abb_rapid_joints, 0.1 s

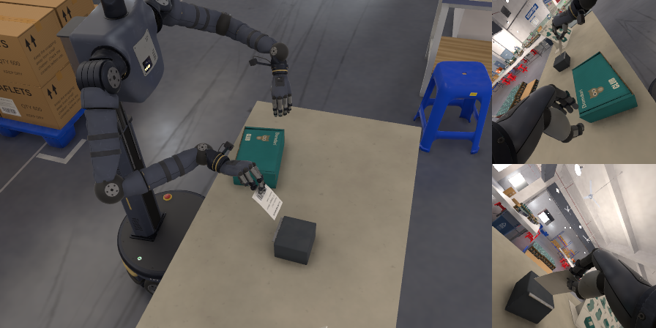R joints 9 41 -40 111 -48 -66 74, 560 -299 196, 64 -41 -65, 69 -7 72, 0, tips 15 40 123, 23 52 125, 6 51 125, -10 43 56, -22 42 51. L joints 46 43 -56 87 91 -60 -53, 533 156 151, 2 -8 -100, -21 97 -8, 30, tips 15 -24 124, 21 -69 125, 4 -69 125, -13 -70 121, -28 -72 109. Torso joints 821. Base. Camera 799 -1213 1264, -20 68 -71, 97 22 -7
T_ROB_R: MoveAbsJ [9.2,40.9,-40.4,111.3,-48.2,-65.7,74.5], vmax, fine, tool0;
T_ROB_R: g_MoveTo 0.0;
T_ROB_R: Set_thumb [15.0,40.4,123.5];
T_ROB_R: Set_index [23.3,52.3,125.3];
T_ROB_R: Set_middle [5.9,51.1,124.8];
T_ROB_R: Set_ring [-10.3,43.3,55.9];
T_ROB_R: Set_little [-22.1,42.2,50.6];
T_ROB_L: MoveAbsJ [45.5,43.3,-55.8,87.2,91.3,-60.0,-52.5], vmax, fine, tool0;
T_ROB_L: g_MoveTo 30.2;
T_ROB_L: Set_thumb [15.2,-24.2,124.3];
T_ROB_L: Set_index [21.1,-69.5,125.4];
T_ROB_L: Set_middle [4.0,-69.4,125.4];
T_ROB_L: Set_ring [-12.8,-70.3,121.3];
T_ROB_L: Set_little [-27.6,-72.3,109.2];
Set_torso [821.1];
Set_base [0.0,0.0,0.0];

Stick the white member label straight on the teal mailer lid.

T_ROB_R: MoveAbsJ [9.4,36.3,-44.7,112.8,-52.8,-69.4,72.7], vmax, fine, tool0;
T_ROB_R: Set_thumb [15.2,47.1,121.3];
T_ROB_R: Set_index [22.4,47.9,123.4];
T_ROB_R: Set_middle [5.5,45.8,121.7];
T_ROB_R: Set_ring [-10.4,43.5,55.9];
T_ROB_R: Set_little [-21.6,41.8,50.9];
T_ROB_L: MoveAbsJ [45.6,43.3,-55.8,87.3,91.2,-60.1,-52.4], vmax, fine, tool0;
T_ROB_L: g_MoveTo 29.9;
T_ROB_L: Set_thumb [15.3,-24.1,124.3];
T_ROB_L: Set_middle [4.0,-69.3,125.4];
T_ROB_L: Set_ring [-12.8,-70.3,121.4];
T_ROB_L: Set_little [-27.6,-72.1,109.2];
